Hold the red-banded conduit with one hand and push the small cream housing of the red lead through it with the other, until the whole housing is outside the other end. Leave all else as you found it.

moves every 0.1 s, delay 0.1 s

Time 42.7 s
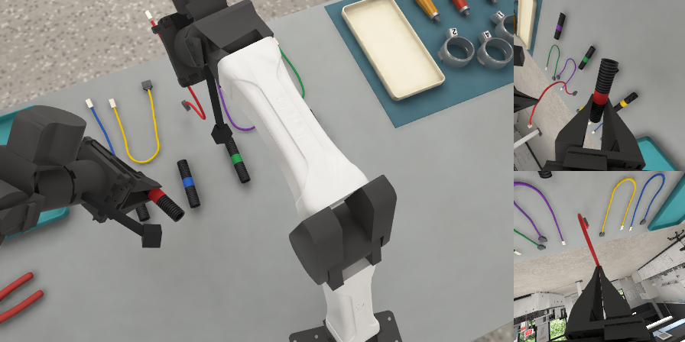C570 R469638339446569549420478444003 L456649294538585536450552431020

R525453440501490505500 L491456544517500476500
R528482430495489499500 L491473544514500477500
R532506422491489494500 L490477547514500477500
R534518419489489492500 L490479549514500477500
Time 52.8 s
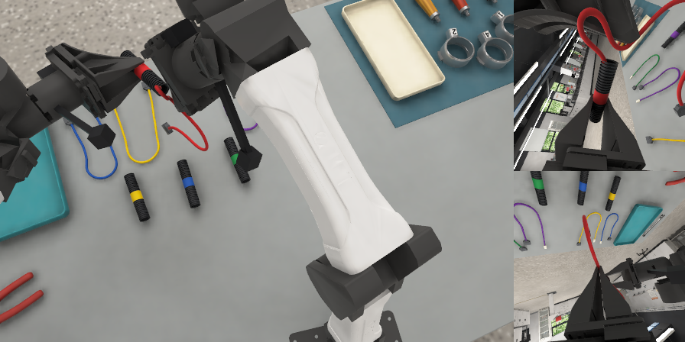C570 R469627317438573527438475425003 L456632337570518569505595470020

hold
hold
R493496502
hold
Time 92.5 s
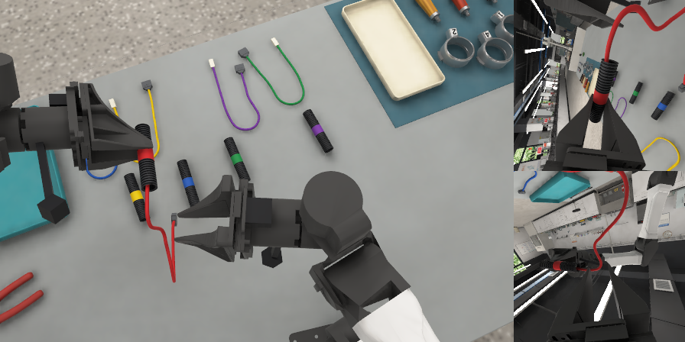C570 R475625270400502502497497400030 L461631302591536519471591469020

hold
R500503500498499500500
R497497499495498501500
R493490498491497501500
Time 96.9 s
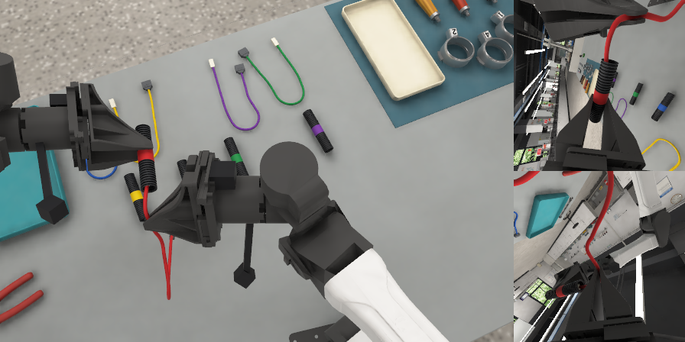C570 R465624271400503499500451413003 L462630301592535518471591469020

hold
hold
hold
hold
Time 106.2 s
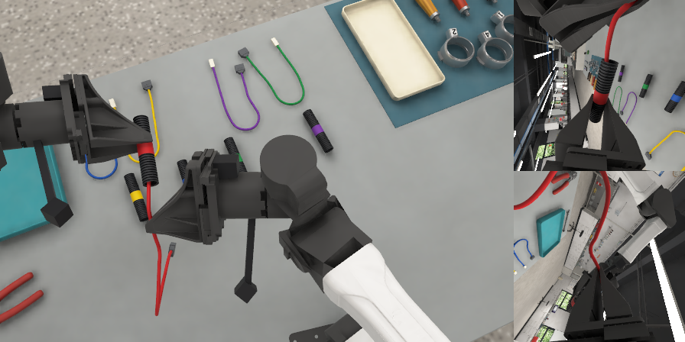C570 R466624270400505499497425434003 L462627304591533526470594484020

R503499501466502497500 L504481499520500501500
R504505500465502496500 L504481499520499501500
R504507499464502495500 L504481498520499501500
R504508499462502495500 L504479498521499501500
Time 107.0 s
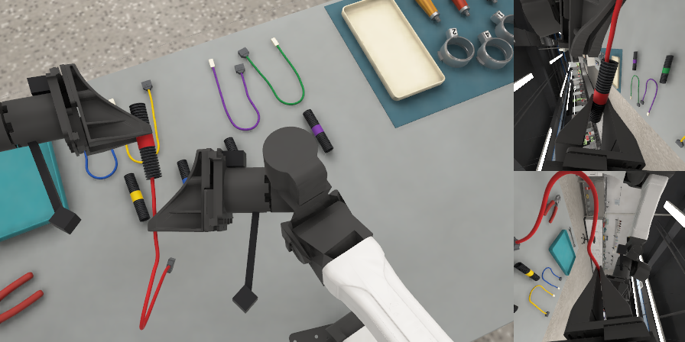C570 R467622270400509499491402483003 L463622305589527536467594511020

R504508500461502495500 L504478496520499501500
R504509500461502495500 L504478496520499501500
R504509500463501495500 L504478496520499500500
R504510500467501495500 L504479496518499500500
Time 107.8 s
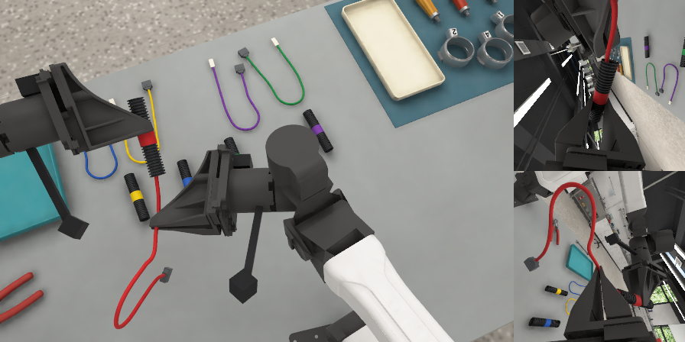C570 R468621270401512499488404527003 L464617304589521541465589530020

L500487497507499499500
hold
hold
hold
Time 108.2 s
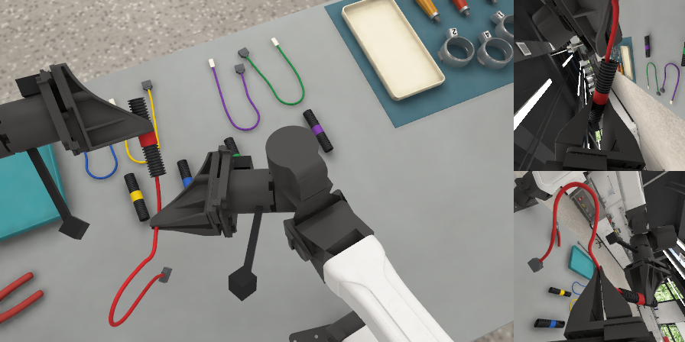C570 R468621270401512499488405529003 L464618304589521541465589531020

hold
hold
hold
hold
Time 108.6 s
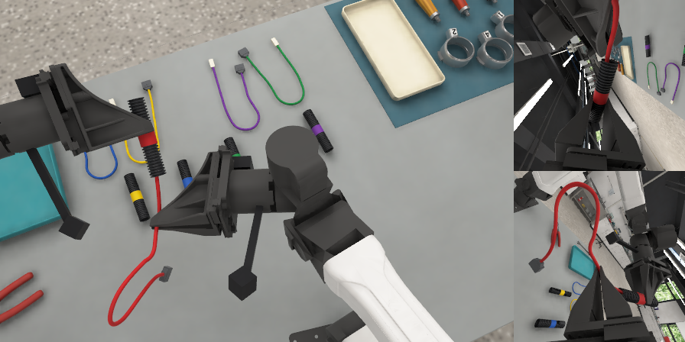C570 R468621270401512499488405529003 L464617304589520541465588531020

hold
hold
hold
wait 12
R501510500495499498500 L499500502498499499500
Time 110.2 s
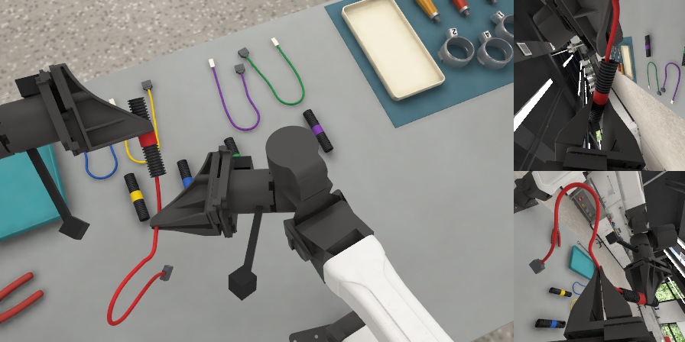C570 R468621270401512499488405530003 L464617304589520541465588531020

R501509501496500498500 L498511505490500499500
L497520506482499498500
L498529506474499497500
L497541504468499497500
L496546499465499497500
L496545495464499496500
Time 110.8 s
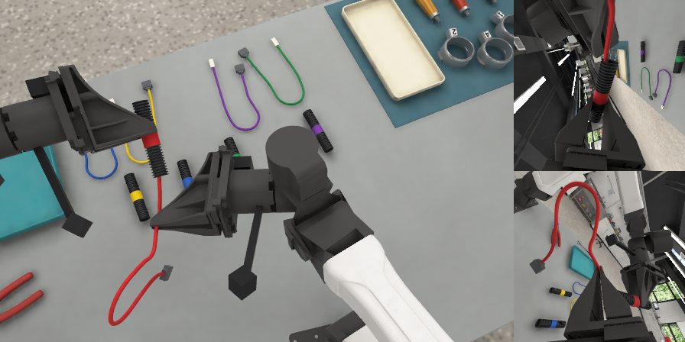C570 R468621270401512499488405530003 L464624306589526538466593516020

L496543492464499496500
L496544490463499496500
L497542488464500496500
L497538487467500496500
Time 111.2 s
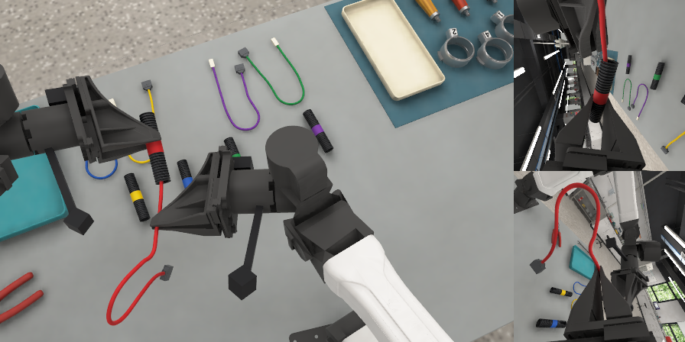C570 R468622270401512499488405530003 L464632305589532532469595491020

R500508501496500499510 L497533488471500497500
L497526490477500498500
hold
R500507501497500499500
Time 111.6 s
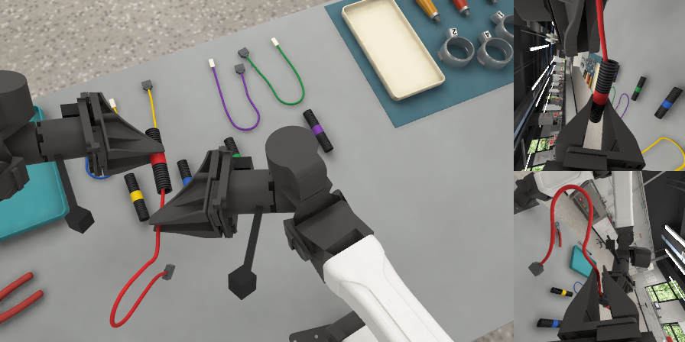C570 R468622270401513498488406531013 L463638303590536526471592472020

hold
hold
R500505500
R500504496
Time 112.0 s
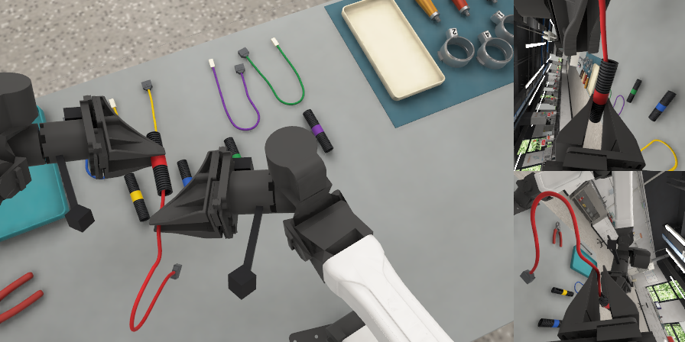C570 R468622270401513498487406531013 L463639303590537526472591469020

R500502492498501499500
R501501488
R502500485
R502499484
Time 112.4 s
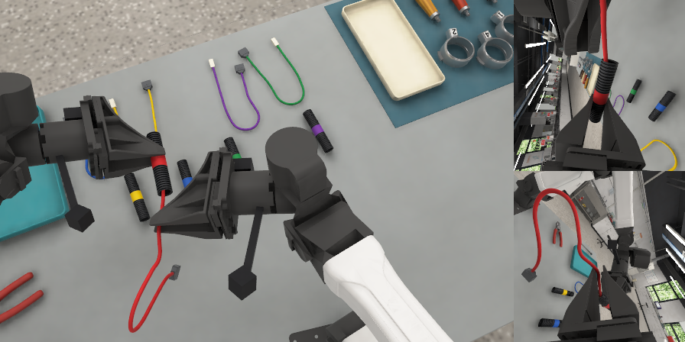C570 R468622269401513499487406531013 L464639303590536525472591469020

R502500484
R502501486
hold
hold
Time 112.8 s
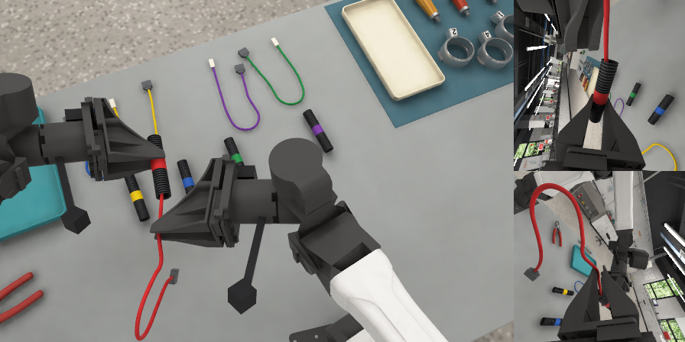C570 R469621266401513501488405530013 L464638301591535523473591469020

hold
hold
hold
hold
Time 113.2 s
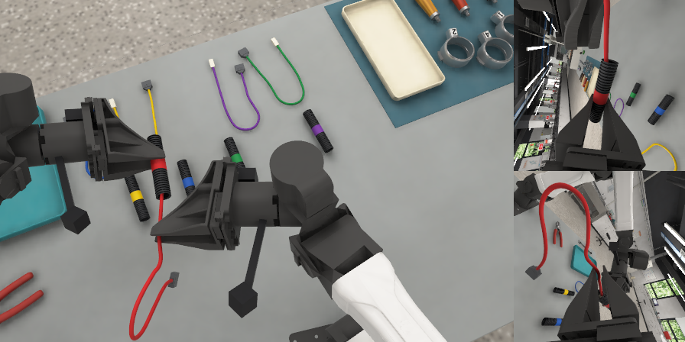C570 R469621266401513501488406531013 L464638301591535523473591469020

hold
R500503492
R500503489497497500500
R500504486497496500500
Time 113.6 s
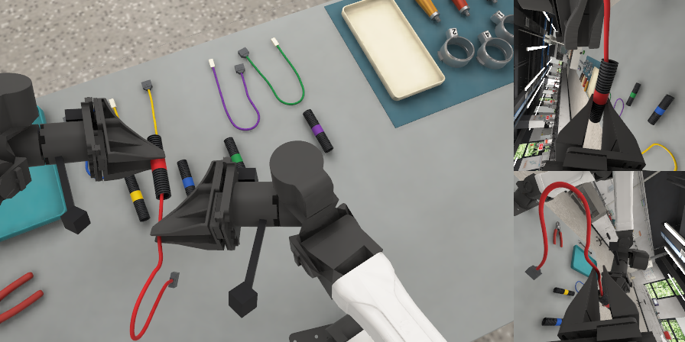C570 R469621266401513501488406531013 L464638301591535523473591469020

R500505481498495500500
R500505478498494500500
R500504476499494500500
R501504478
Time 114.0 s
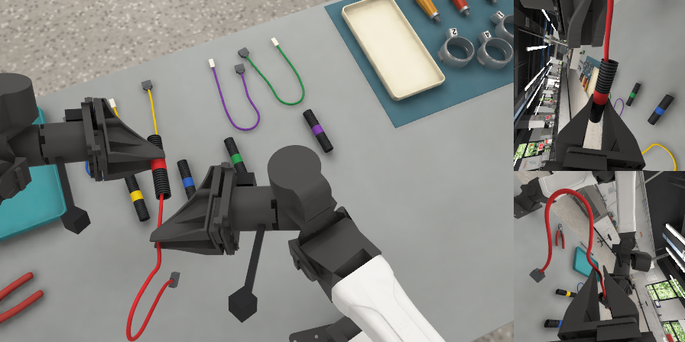C570 R468622263401513498487406531013 L464638301591535523473591469020

R501504482499496500500
hold
hold
hold
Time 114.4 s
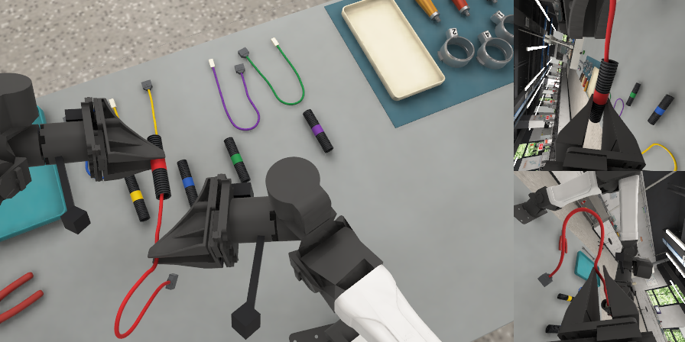C570 R469622259401512495487405529013 L464638301591535523473591469020

R500505495497499499487
hold
hold
hold
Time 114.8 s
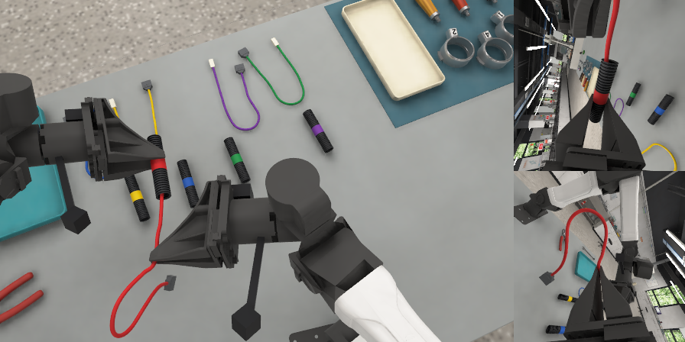C570 R468622259401512495487405529003 L464638301591535523473591469020

hold
hold
hold
R500505496498499499500
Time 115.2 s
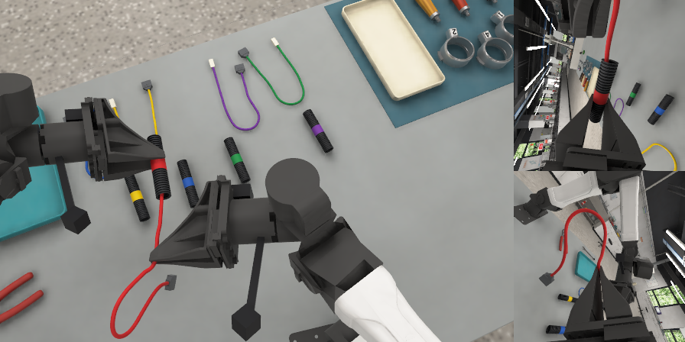C570 R468622259401512495487405529003 L464638301591535523473591469020

R500507496503499500500
R500510496508500501500
R500514495513500502500
R500517494517499502500
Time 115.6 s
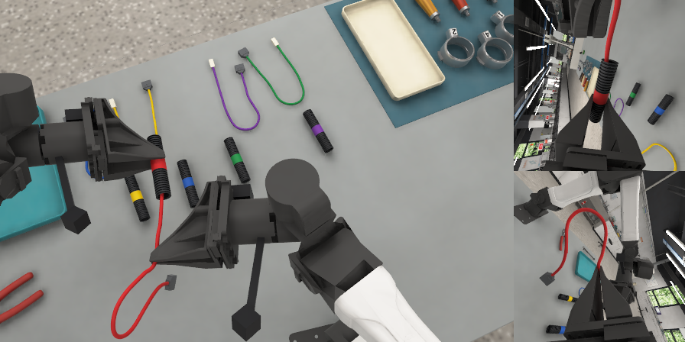C570 R469623259401512495487405528003 L464638301591535523473591469020

R501518494519499503500
R501517493519499503500
R501515490513499501500
R502513487507500500500
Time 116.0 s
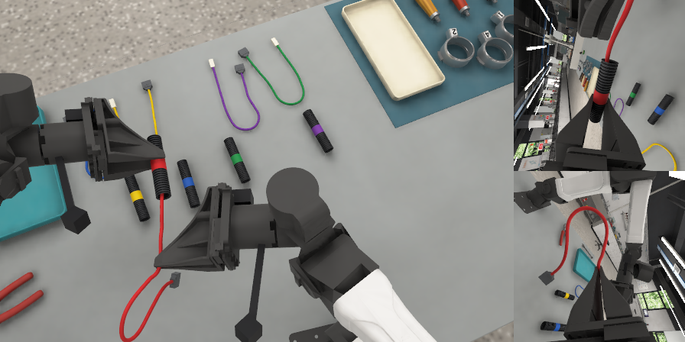C570 R469628258401512496488402515003 L464638301591535523473591469020

R502508483503499499500
R503506480
R503506477
R503507475
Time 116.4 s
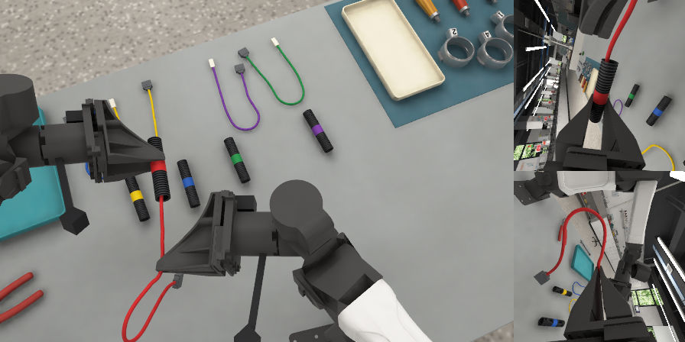C570 R469628256401511501489401510003 L464638300591535521473591467020

R503510475
R503510475
R502510476
hold
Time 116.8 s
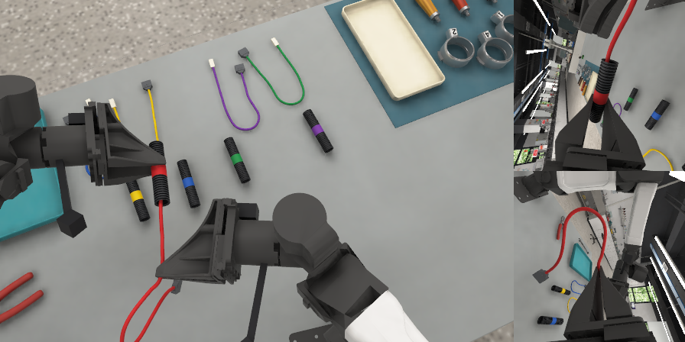C570 R469628254401510503490401509003 L464638299592534518473590467020

hold
R503510480
hold
hold
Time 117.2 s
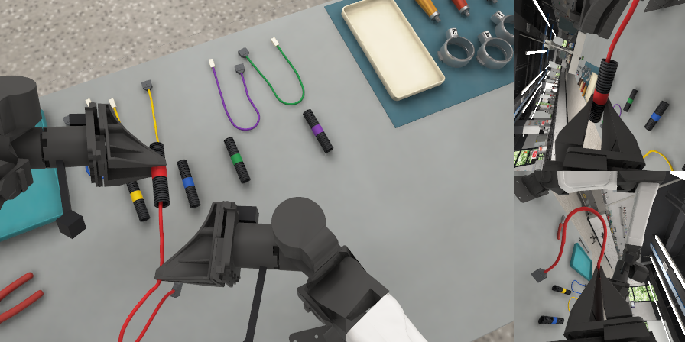C570 R469628254401511504490401509003 L464638299592534518473590467020

hold
hold
hold
hold
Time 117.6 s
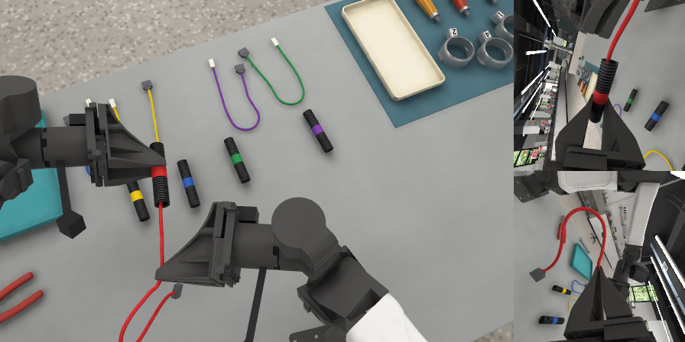C570 R469628254401511504489401509003 L464638299592534518473590467020

hold
hold
hold
hold
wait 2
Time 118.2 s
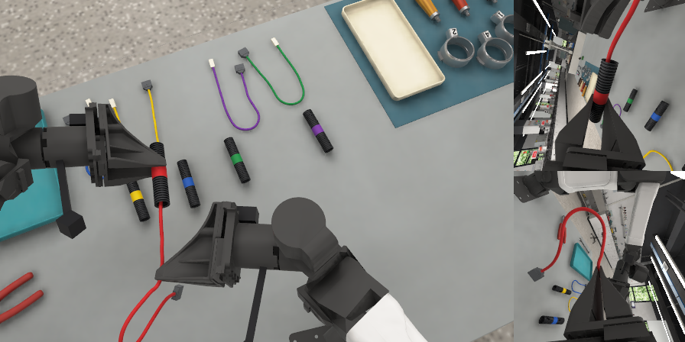C570 R469628254401511504489401509003 L464638299592534518473590467020

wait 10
R502496487493491499500
R501485494490491499500
R500476500486491499500
R499469505483492500500
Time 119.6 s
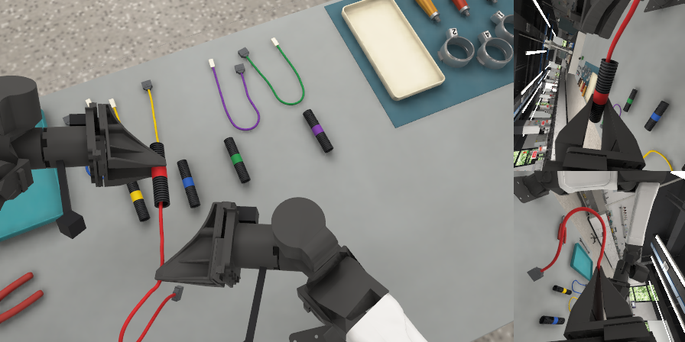C570 R469628254401511504489401510003 L464638299592534518473590467020

R499468506483493500500
R499474507485494500500
R499482511490495500500
R499488515496496501500
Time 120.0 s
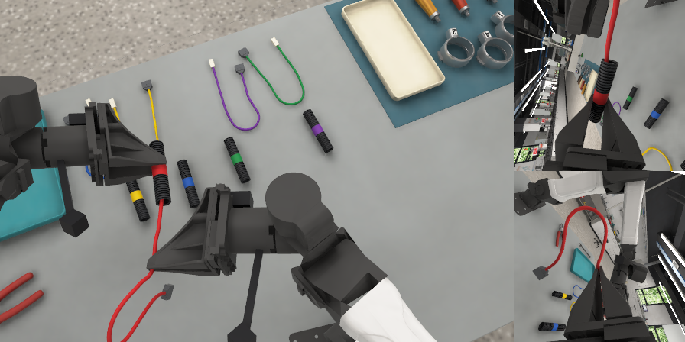C570 R468621258401512499488403522003 L464639300591535520472590466020

R499496517498496498500
R498503518499496494500
R498508515502496488500
R498514510505496482500
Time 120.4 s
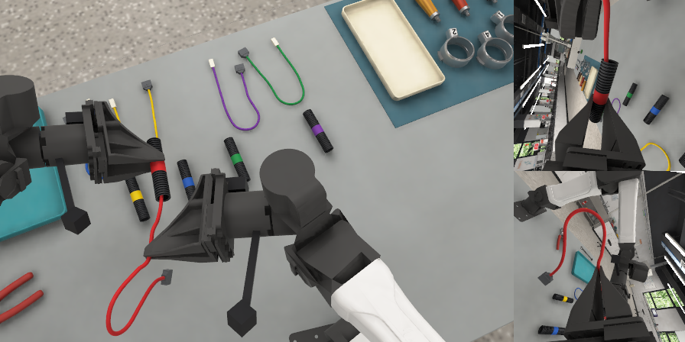C570 R467620262401513493485404525003 L463640301590537523472590466020

R500520505507495476500
R503525501508495472500
R505530499508495469500
R507534498508496467500
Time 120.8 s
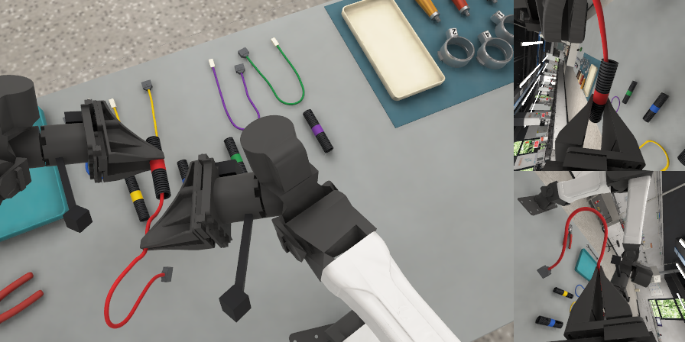C570 R466620264405528489471406517003 L463640302590538524471589466020

R508536497508496467500
R509536497508497468500
R510533500509498471500
R510529502509499474500
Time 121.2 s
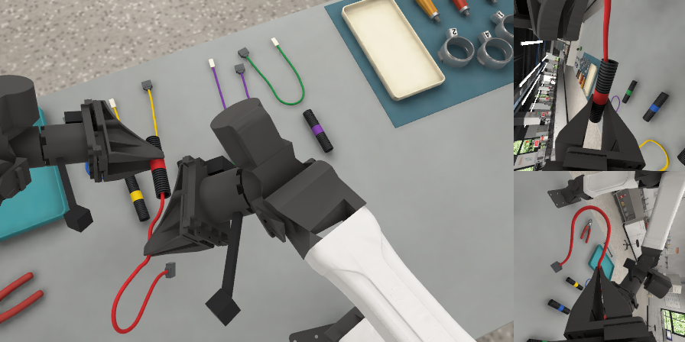C570 R466625262414549486449414509003 L463640302589538524471589466020

R509523505509500480500
hold
R505511507
hold
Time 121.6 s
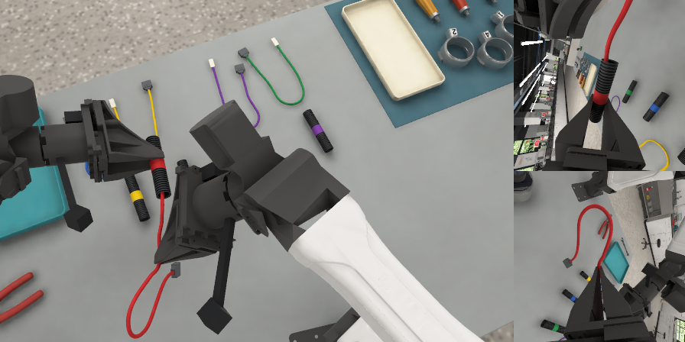C570 R468630261424563486436423505003 L463640302589538524471589466020

hold
R499502507
hold
hold
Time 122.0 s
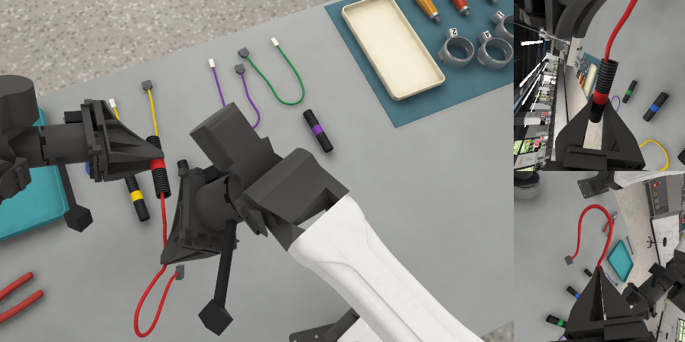C570 R469631261425565487434425505003 L463640302589538524471589466020

hold
hold
hold
hold
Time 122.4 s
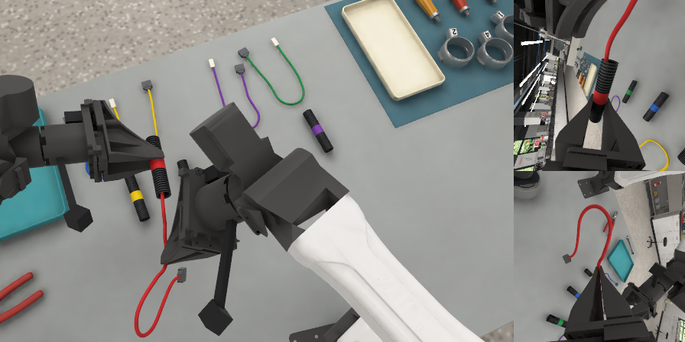C570 R469632261425565487434425505003 L463640302589538524471589466020

hold
hold
hold
hold
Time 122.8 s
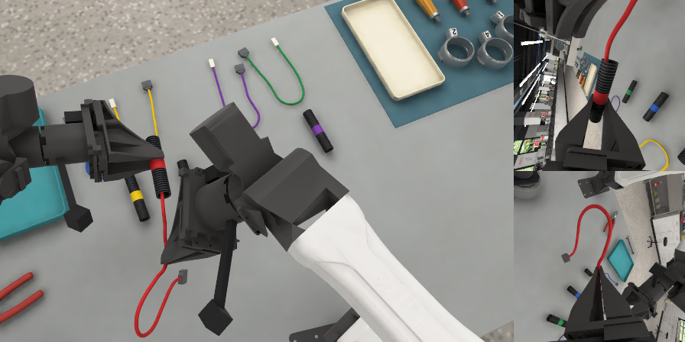C570 R469632261425565487434425505003 L463640302589538524471589466020

hold
hold
R500502505502503499500
R502504503499504500500
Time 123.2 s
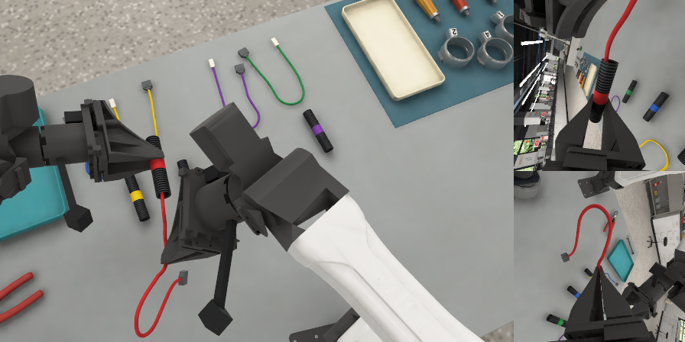C570 R469632261425566488434425505003 L463640302589538524471589466020

R503505496495503499500
R504507489492502498500
R502509487489501497500
R501509488488501497500
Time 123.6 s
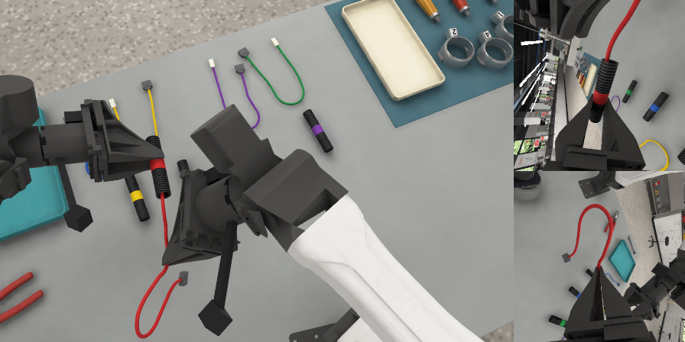C570 R469633260426566487433426508003 L463640302589538524471589466020

R501505490492501499500
R502502491496501501500
R502500491
hold
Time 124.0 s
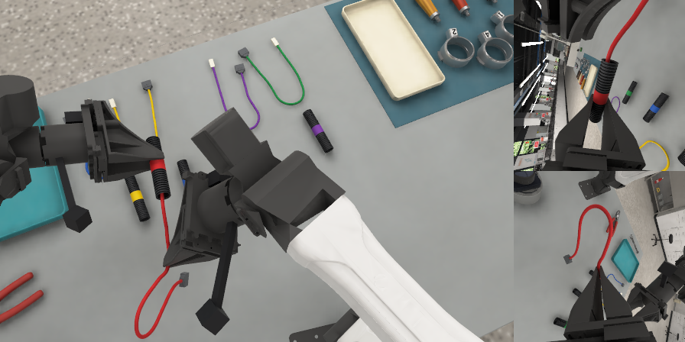C570 R469634260427566486432427511003 L463640302590537523472590466020

R502497491
hold
hold
hold
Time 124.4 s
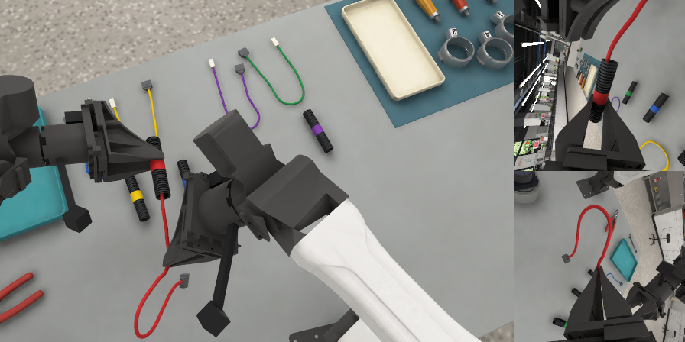C570 R469633260425565487433426510003 L463640302590537523472590466020

hold
hold
hold
hold
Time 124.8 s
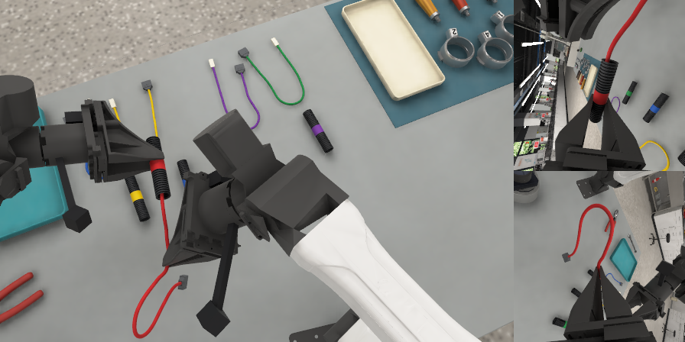C570 R469633260425565487434426510003 L463640302590537523472590466020

hold
hold
hold
hold
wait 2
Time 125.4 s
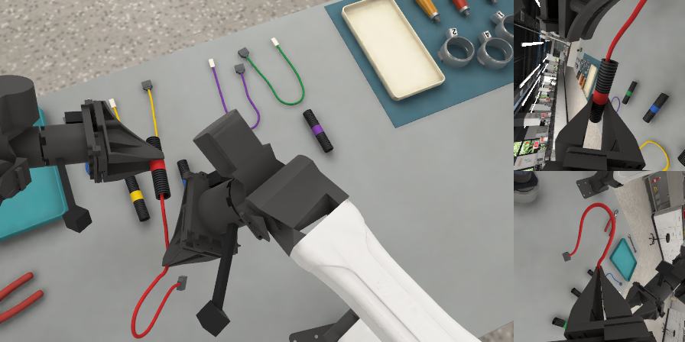C570 R469633260425565487434426510003 L463640302590537523472589466020

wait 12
R503501488496498500500 L498509505499498501500
R504501484495497500500 L495511509499496502500
R506501479493496499500 L493512514500494503500
R508500474490494499500 L491513519501492504500
R509498471488494499500 L489514523502491505500
